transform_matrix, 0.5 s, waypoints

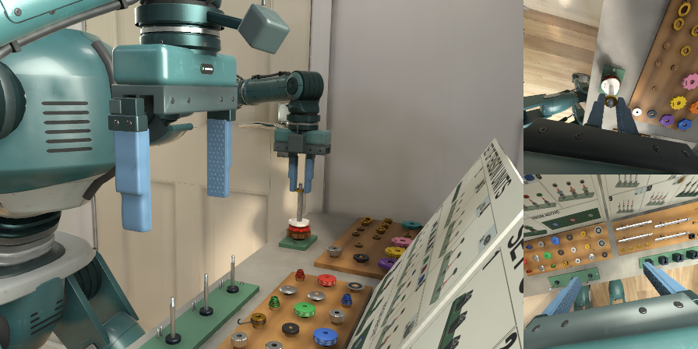R 379 -174 235, 0 0 -100, 0 -100 0, 110. L 291 394 126, -1 0 -100, 100 0 -1, 21. Base. Camera 589 -485 326, -40 90 -19, 91 41 2
right matrix: 1.000 0.000 0.000 0.379 0.000 -1.000 0.001 -0.174 0.000 -0.001 -1.000 0.235; gripper: 0.110
left matrix: -0.001 1.000 -0.008 0.291 1.000 0.001 -0.004 0.394 -0.004 -0.008 -1.000 0.126; gripper: 0.021
base: 0.000 0.000 0.000

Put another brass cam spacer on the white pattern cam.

left matrix: -0.001 1.000 -0.007 0.291 1.000 0.001 -0.004 0.394 -0.004 -0.007 -1.000 0.110; gripper: 0.009
